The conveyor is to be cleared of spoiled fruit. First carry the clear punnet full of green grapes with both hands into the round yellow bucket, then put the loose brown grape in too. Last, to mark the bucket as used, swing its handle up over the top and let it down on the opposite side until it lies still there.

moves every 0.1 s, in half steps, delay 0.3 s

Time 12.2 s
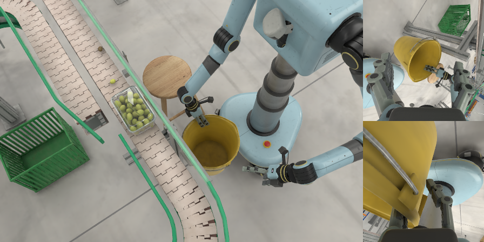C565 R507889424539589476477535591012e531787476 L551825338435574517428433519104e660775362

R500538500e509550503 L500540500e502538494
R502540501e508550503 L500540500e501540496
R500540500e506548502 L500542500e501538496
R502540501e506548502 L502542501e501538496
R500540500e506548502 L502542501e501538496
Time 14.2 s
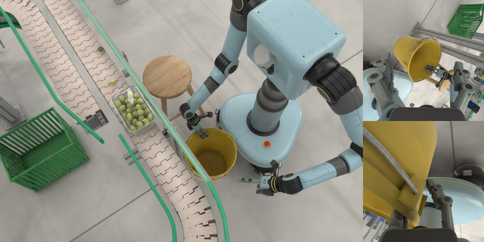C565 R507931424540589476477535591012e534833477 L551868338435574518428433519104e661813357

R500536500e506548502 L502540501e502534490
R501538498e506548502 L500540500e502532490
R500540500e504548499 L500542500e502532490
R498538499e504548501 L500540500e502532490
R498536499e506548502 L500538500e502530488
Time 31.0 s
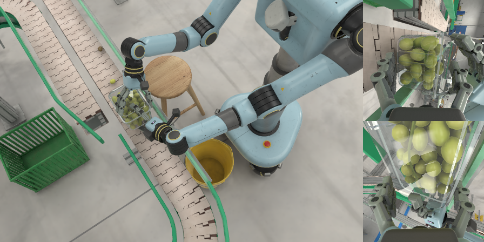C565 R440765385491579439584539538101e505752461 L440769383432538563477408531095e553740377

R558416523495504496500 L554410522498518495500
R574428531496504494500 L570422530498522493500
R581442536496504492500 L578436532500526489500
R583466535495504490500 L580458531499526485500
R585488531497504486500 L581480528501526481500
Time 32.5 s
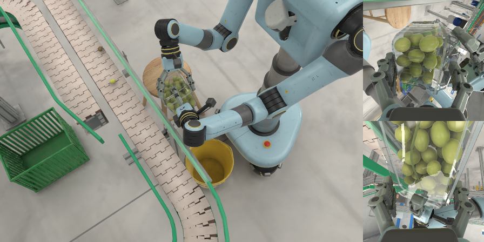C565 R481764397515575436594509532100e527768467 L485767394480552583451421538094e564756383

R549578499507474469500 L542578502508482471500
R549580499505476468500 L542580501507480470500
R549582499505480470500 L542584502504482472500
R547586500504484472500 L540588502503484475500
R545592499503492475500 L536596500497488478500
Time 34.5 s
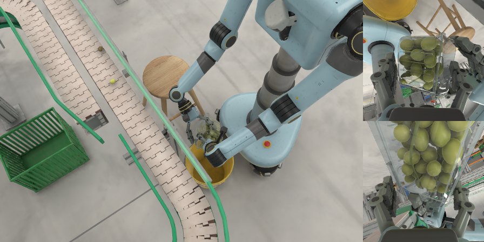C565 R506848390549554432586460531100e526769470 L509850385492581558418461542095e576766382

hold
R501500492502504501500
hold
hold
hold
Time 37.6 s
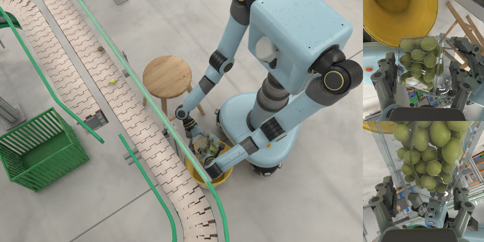C565 R506899390547554430587460528100e527818470 L509901384493582556419462545094e576815383

R503540492e513552500 L500542511e507556511
R503544492e509550499 L500544513e505554508
R503544491e509550499 L500544511e504552508
R502542490e509550499 L498542510e505552508
R502542490e509550499 L500544511e504552508
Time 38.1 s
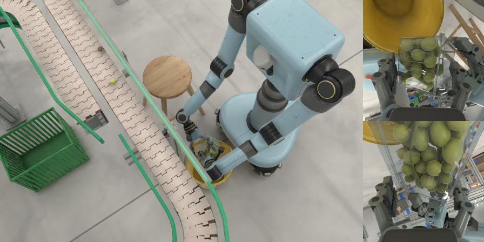C565 R507911390547554431587460528100e528831471 L509913384492582556419462545094e577828384

R501542492e509550499 L498542510e505552510
R502544490e509550499 L498544510e505552508
R502544490e509550499 L498544510e504554508
R503544491e509552499 L500544511e505554508
R503542492e511550500 L500542511e505554510
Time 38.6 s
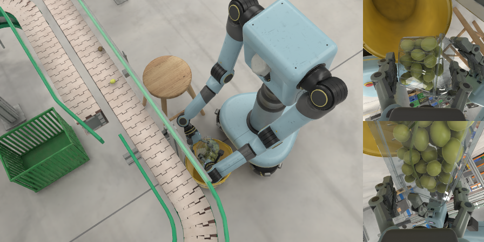C565 R506923390547554430587460528100e529844471 L509924384492582556419462545094e578841385

R503540492e511550500 L500540511e505552510
R502542490e510548497 L498542510e504552508
R502542490e508548496 L498542510e504552508
R500540489e508548496 L497540509e503552510
R501540492e510550497 L497540509e503552510
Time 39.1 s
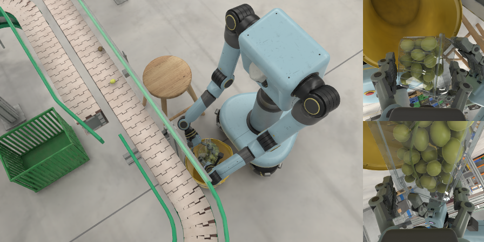C565 R507933390547554431587460528100e530857472 L510934384493582556419462545094e578854385

R502540490e510550497 L497542509e503552510
R502542490e510550497 L498542510e503552510
R500536489e510550497 L497536509e505552510
R500532489e513550498 L497532509e506552513
R500524489e513542498 L497524509e506544513
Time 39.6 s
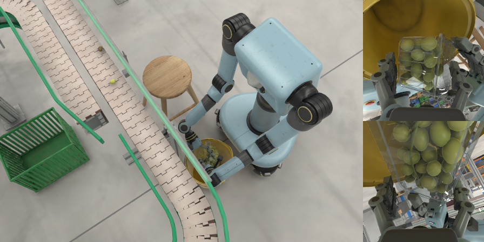C565 R506943390547555431587460528100e532869472 L509945384492582556419462545094e579867386

R500518489e510528497 L497518509e505530510
R500510489e506514496 L497510509e502516507
R500504489500504500500 L497504509
hold
hold
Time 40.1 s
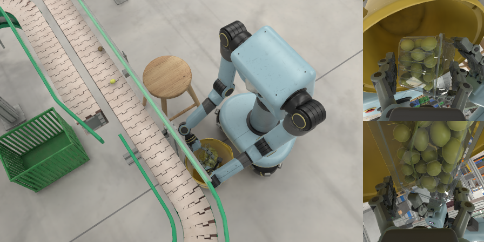C565 R506949390547555431587460528100e533879472 L509951384492582556419462545094e579877388

hold
R502504488502502501500 L499502508500496500500
R503508486504498501500 L500506506496496499500
R504514484508496501500 L501510504495496496500
R505518485512494502500 L500512506495498496500
R505522485513494505500 L500516506495498496500
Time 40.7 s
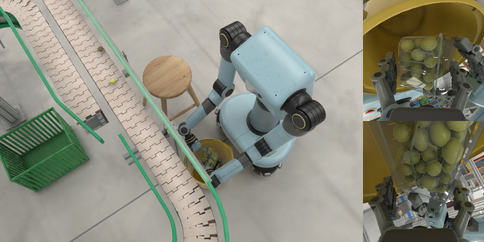C565 R506950389548556432587461529100e532878471 L509952384492583555419463545094e579877388

R507526488512492507500 L501520509493498495500
R507532492514492509500 L501526509492498497500
R508536495515494512500 L502530511494498500500
R511544498514492514500 L508538514495498502500
R515552499514490514500 L510546514494496504500
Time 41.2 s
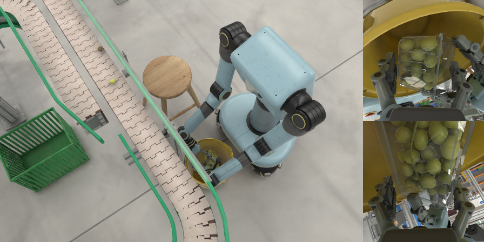C565 R506956388551564443586461533100e527876465 L509956383494587549418468547094e578876388

R518558498512490515500 L512552513493496508500
R518560498508492518500 L512552513492494510500
R515554499504494518500 L509548512491496512500
R511548500502498518500 L502542511491498514500
R505542498500504517500 L498536510490500516500
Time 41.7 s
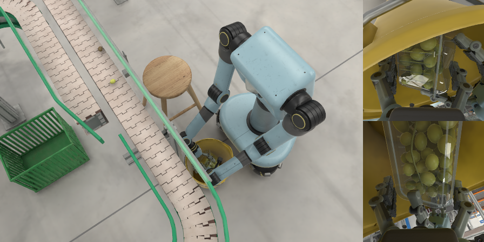C565 R509967389548575454587468538100e524874459 L512967384491590544418469548094e580877389

R503540499498506516500 L494532511492502516500
R500534500498508516500 L493526512493502514500
R500528500499508515500 L491520512493502512500
R501522498498508512500 L494514511496502511500
R499518496497508509500 L493510508497502508500
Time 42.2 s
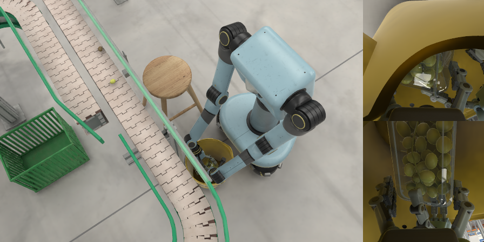C565 R509978390536581454590483540099e523873457 L512979385481592535423464553093e581877390

R501516498499506508500 L494508511498500506500
R501514498
hold
L500506511
hold
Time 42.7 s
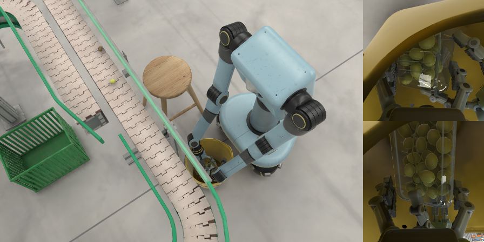C565 R509980390530582451592488537100e524873458 L511981385476591532426461555093e581877390

R503512497501500504510 L500508511500500500510
hold
hold
hold
R500496500 L503496499500500500500
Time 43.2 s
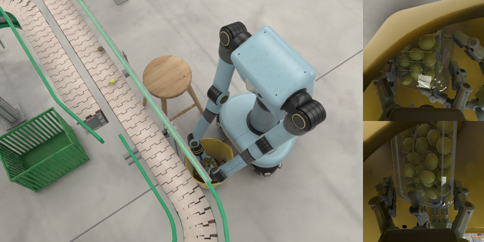C565 R509981390530582452592488537103e523873457 L511982386476591533426461555100e580877390

R498468495500496489500 L506470496507500498500
R495436490496490477500 L509440493516502497500
R493418489489484477500 L508424495522502499500
R501418498483482481500 L508422501524502504500
R502418513478482485500 L509414505522500510500
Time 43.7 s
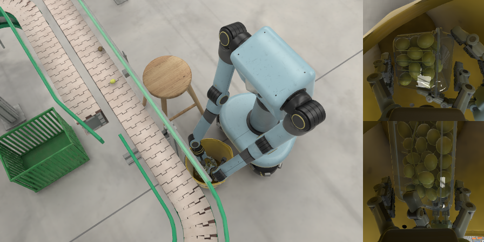C565 R508976389536580452590483540104e525874458 L512976385477590537426459553104e584878392

R497418526476480491500 L512404507521500514500
R492424540475482499500 L518406502515500512500
R490432550477484511500 L525412496509498510500
R489440560480486520500 L531414490503498510500
R490444562483486528460 L538416482499498508500
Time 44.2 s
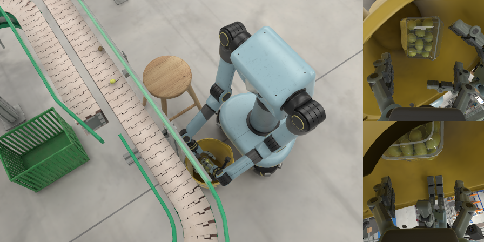C565 R508957391550568447582482554104e531877467 L514956386471581550430446546104e596880395

R493452559487488529460 L544430473498498506500
R495462554491488531460 L549446465
R494474547494484528464 L558462451501500503500
R492482540495476526500 L566470441
R491490535496468522500 L571476439
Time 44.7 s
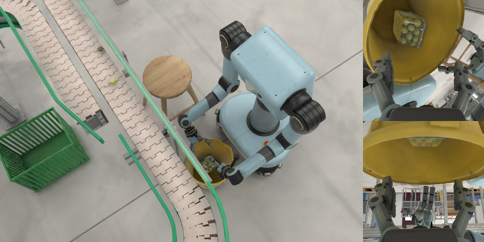C565 R505942407541571442575510565085e544880483 L524935380464579550432441545104e611880395

R490494533498464518500 L569476440
R489496530498464516500 L557480448
R490498528498466516500 L542486462500500500500
R490498528496466516500 L522492480
R488500528496464516500
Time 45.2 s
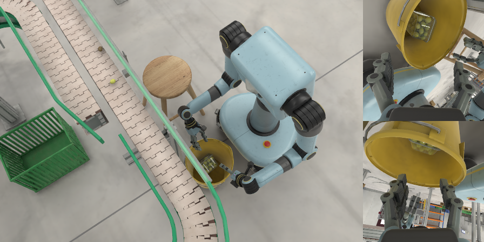C565 R502939416541576450553525581061e543881487 L540928366464579550433441544104e630876377

R488502528498464516500 L502500501
R492508527498466516500
R493510525498466518500
R492512523498464518500
R492512523498464518500
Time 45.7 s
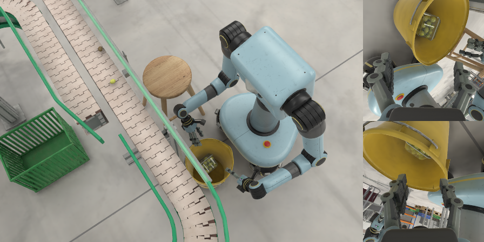C565 R499940423544581461521533592061e540881488 L543927364464579550433441544104e633875374

R492514523498466516500
R491514524498466516500
R492512523498468516500
R495506515498478510500
R498502506
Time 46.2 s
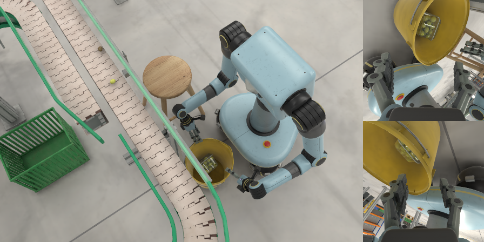C565 R498943428542586471490536593061e539881488 L543927364464579550433441544104e633875374

hold
hold
R512528491
R523558483501500503494
R531572479
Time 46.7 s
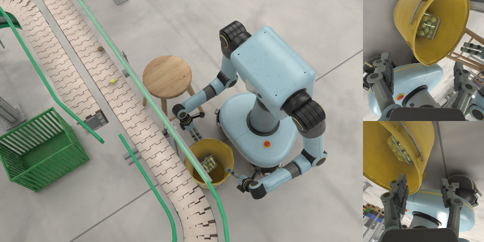C565 R497945431540588476476536590061e539881488 L543927364464579550433441544104e633875374

R529566479499502502479
R526562482
R525560484
R522550487
R517538489
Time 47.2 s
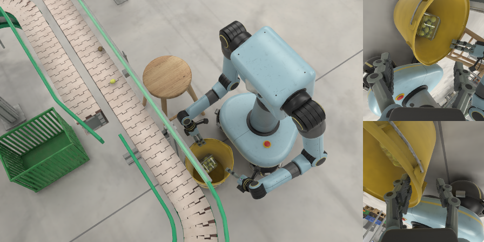C565 R504962426539589476477535591040e541880482 L543927364464579550433441544104e633875374

R510520495500500500500
R504506499
hold
R500498500500500500460
hold
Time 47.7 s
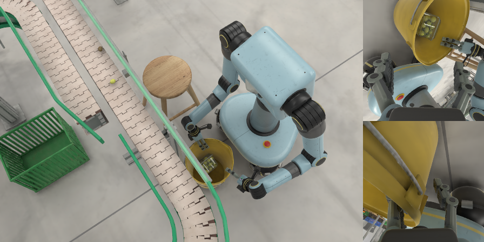C565 R507969424539589476476535591040e540880479 L543927364464579550433441544104e633875374

hold
R500500500
hold
hold
hold
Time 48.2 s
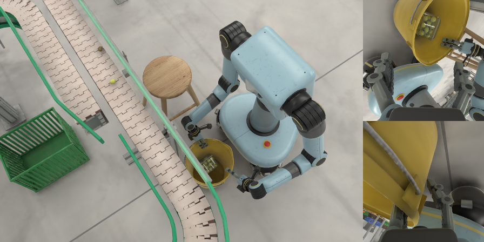C565 R507969424540589476477535591014e540880479 L543927364464579550433441544104e633875374

hold
R500464506
R498436510
R498442506
R499472497
R499484497
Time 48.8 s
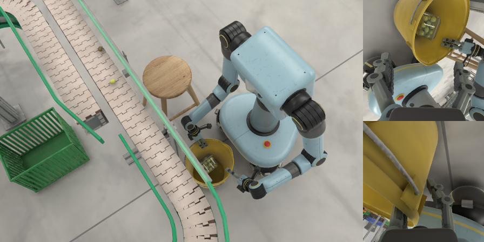C565 R507965425539589477477534591014e543880481 L543928364464579550433441544104e633875374

hold
hold
hold
R498492499 L501494498
R497484497e499490508 L501488498e500490500
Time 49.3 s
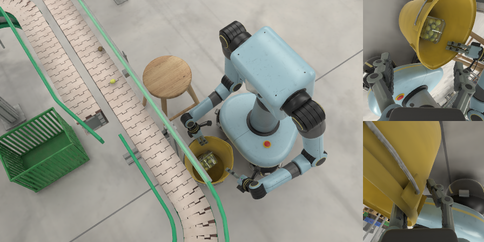C565 R506960426539590479476532592014e544880481 L543927364464579550433441544104e633875374

R497476497493500502500e499480508 L500480500e499482502
R495466496e499472508 L500474500e497474503
R496462499e500468513 L500468500e499470504
R496454499e498462512 L498460499499500502500e499464504
R497448497e500458513 L500452500e499460504
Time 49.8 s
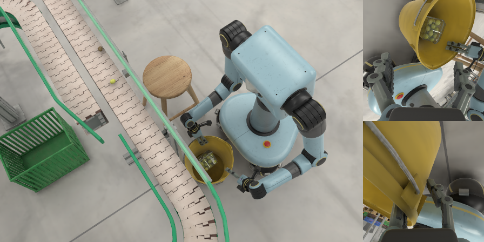C565 R506957425538590479475532592014e544877480 L543925363464579550433441544104e633872374

R497440497e503456514 L500448500e499458502
R498438499e505456515 L500444500e499458502
R498444499e503456516 L500450500e497458503
R498448499e499456515 L500454500e497458503
R496450499e500456513 L502458501e496458505
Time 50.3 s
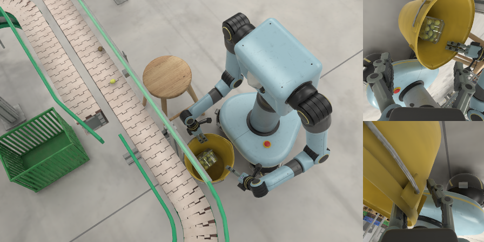C565 R506945425539590480475532591014e544866480 L543913363463578550433440545104e633862374

R496450499e500456513 L502456501e499458504
R496450499e500456513 L502456501e499458504
R498452499e500456513 L500456500e496458505
R498450499e502456513 L500456500e496458505
R498452499e502456513 L502456501e497458503
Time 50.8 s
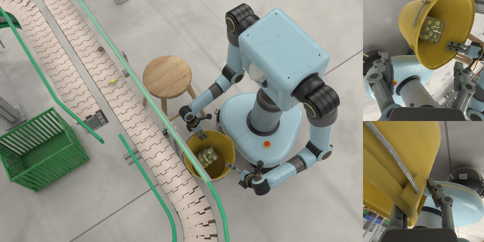C565 R506934425539590479475532591014e544854481 L543901363463578550433440545104e633851375

R498448499e502456513 L502454501e499458504
R498450499e500456513 L500456500e497458503
R498450499e500456513 L500458500e497458503
R498454499e500456513 L500458500e497458503
R497448501e502456513 L502454501e499458504
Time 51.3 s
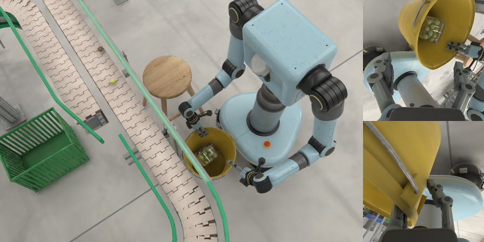C565 R506922425539590479475532591014e544843481 L543890363463578550433440545104e632840376

R497448501e502456513 L502454501e499456504
R498450499e500456513 L502456501e497456503
R498454499e500456513 L499458502e497458503
R498452499492502499500e500458513 L499458502e497458503
R498452499e500458513 L502458501e497458503
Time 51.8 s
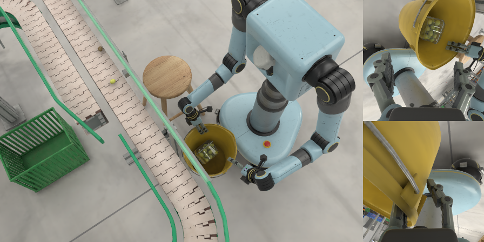C565 R506910425538590479475532591014e543831481 L543878363463578550433440545104e632829377

R498450499e502456511 L502454501e499456502
R500450500e500456511 L502456501e497456503
R500448500e500456511 L502454501e497456503
R500448500e500456511 L502454501e497456501
R498452499e498456510 L500456500e497456503
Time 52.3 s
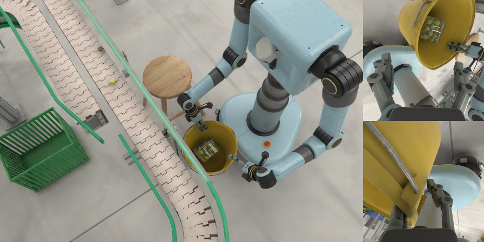C565 R506901425539590479475532591014e543819481 L543868363463578550433440545104e631818377

R500452500e498456510 L500458500e497456503
R500450500e500456511 L502454501e497456501
R500448500e500456511 L502454501e497456501
R500448500e500456511 L502454501e497456501
R500450500e501456509 L502456501501500498500e497456501
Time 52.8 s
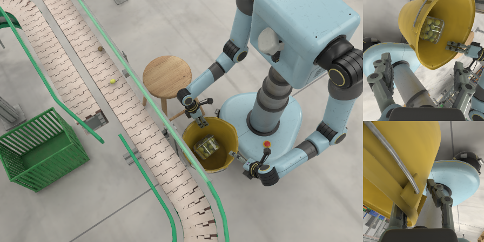C565 R506888425538590479476532591014e543807481 L543856363463578550433440545104e631807378

R500452500e499456508 L502456501e497456501
R500450500e499456508 L500456500e497456501
R500450500e499456508 L499456502e499456502
R500450500490500498500e499456508 L501456503e499456502
R502456501e497456508 L502460501e499456502
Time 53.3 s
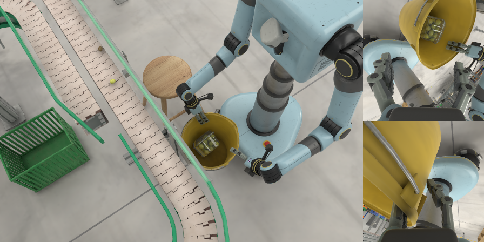C565 R506878425538590478476532591014e543796482 L543846363464579550433441544104e631795378

R502462501490502498500e496454505 L502466501e497456503
R502470501e497462503 L500472500e497464503
R500474500e496476501 L502480501e499478502
R500482500 L502488501
R498488499492500499500
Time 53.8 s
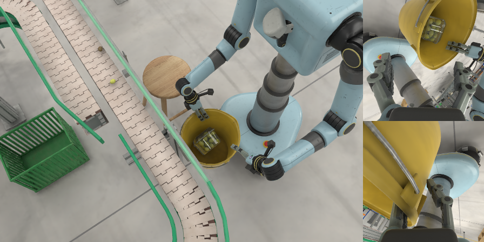C565 R506869426539589477477534591014e542784482 L543836363464579550433441544104e630784379

hold
hold
R511482529492502499500
R524470558492506499500
R531466579494510500500
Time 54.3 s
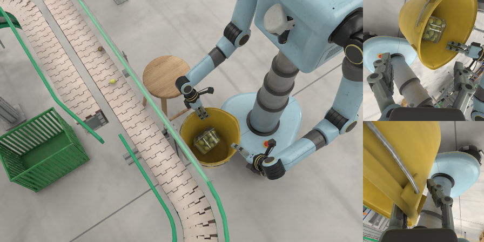C565 R506867426539589476477535591014e542783482 L543834363464579550433441544104e630783379

R528464574494510498500
R516464574494514498500
R505464579494520498500
R493460589494528500500
R486458597494534500500 L499498502
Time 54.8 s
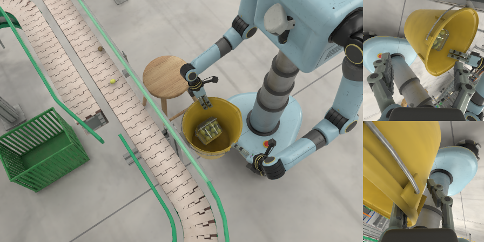C565 R512861441536589472484536592014e555786501 L544834363464578550433441544104e630783379

R481456599493536502500
R479456599493536502500
R480460591494534500500
R479466582494534500500
R477478568495534502500
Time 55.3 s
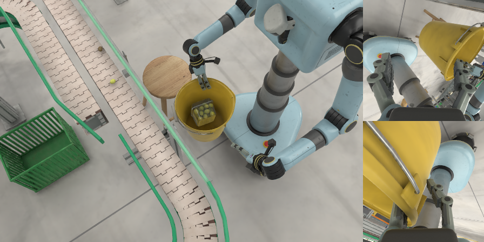C565 R509851465525589461510537592014e557779534 L543834364464579550433441544104e630783379

R474486559494536504500
R473494552495538502500
R471498549493538502500
R473500550494538504500
R473498550494538506500
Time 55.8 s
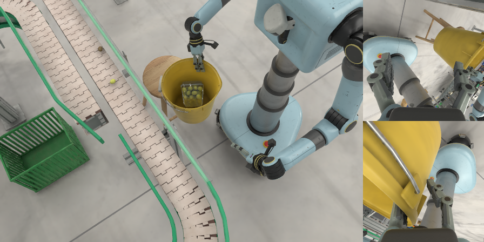C565 R503846483511588454540538583014e553765557 L543834364464579550433441544104e630783379

R473498550494538506500
R471498549494536504500
R474498548496536505500
R475498546495534507500
R474498548495536507500
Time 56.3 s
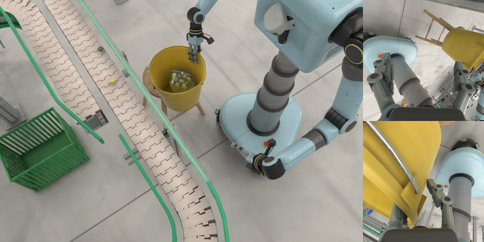C565 R496847496493587452567540563014e551754567 L543834364464579550433441544104e630783379

R473498550495536507500
R473498550497536508500
R475500546497534508500
R482504538497528508500
R489510526497520508500
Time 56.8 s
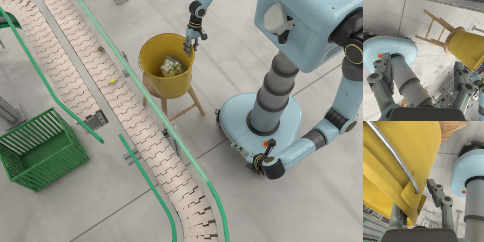C565 R489848509477587456584541537014e550747572 L543834364464579550433441544104e630783379

R493518512
R496524505500502506500
R497528501
R499534504507502509540
R499520502507500511540
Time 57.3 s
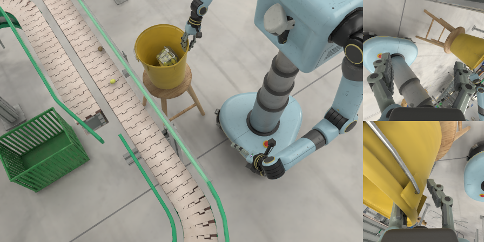C565 R485853516470586459589541520014e551749571 L543834364464579550433441544104e630783379

R502508501502500507540
R503504503499500502540
R504502501499502502536
R502500501
hold
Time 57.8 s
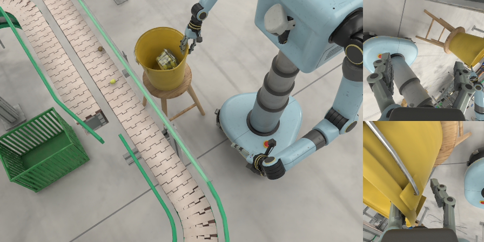C565 R485857516466586463587543521041e554754567 L543834364464579550433441544104e630783379

hold
hold
hold
R509464510
R517430512501498498500
R519414494503492499500
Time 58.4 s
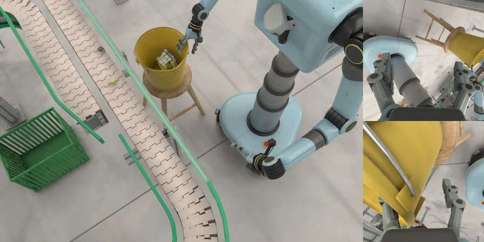C565 R485857516465586463587544521070e555754567 L543834364464579550433441544104e630783379

R516418468506486500465
R513422441508478501500
R510426427510474502500
R506426419510472502500
R498424418511472504500
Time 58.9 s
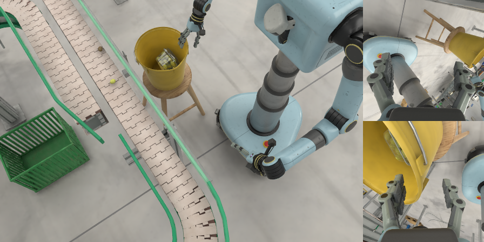C565 R488840513468587463586543528068e543735578 L543834364464579550433441544104e630783379

R474424427511472506500
R450426439510472508500
R430430453509474510500
R423432459509476512500
R421432461510476512500
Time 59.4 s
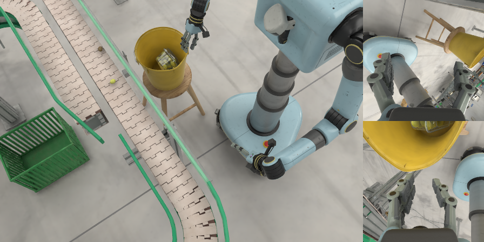C565 R484820493474590465573542553035e531732576 L543834364464579550433441544104e630783379

R417430459510476512500
R413428460510476514500
R411428463510476514500
R411428470512474513500
R411428474515474512500
